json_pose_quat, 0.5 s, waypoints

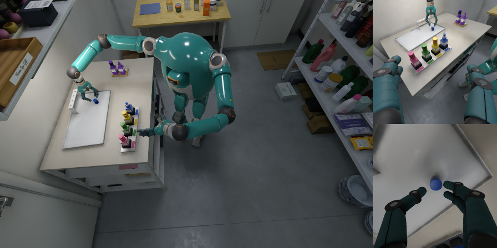R 436 -570 916, 0 0 -100, -98 18 0, 33, tips 0 -26 146, 12 25 147, -12 25 147. L 528 54 1109, -15 -86 -50, -97 23 -10, 126, tips 0 75 145, 12 -74 147, -12 -74 147. Base. Camera 853 464 1874, -45 -27 -85, -44 89 -5
{"right": {"position": [0.436, -0.570, 0.916], "rotation": [0.001, -0.641, 0.768, -0.001], "gripper": 0.033, "thumb": [0.000, -0.026, 0.146], "index": [0.012, 0.025, 0.147], "middle": [-0.012, 0.025, 0.147]}, "left": {"position": [0.528, 0.054, 1.109], "rotation": [0.366, 0.515, -0.695, 0.344], "gripper": 0.126, "thumb": [0.000, 0.075, 0.145], "index": [0.012, -0.074, 0.147], "middle": [-0.012, -0.074, 0.147]}, "base": [0.000, 0.000, 0.000]}

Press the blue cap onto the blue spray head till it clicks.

{"right": {"position": [0.436, -0.571, 0.887], "rotation": [0.006, -0.641, 0.768, -0.002]}, "left": {"thumb": [0.000, 0.074, 0.146]}}
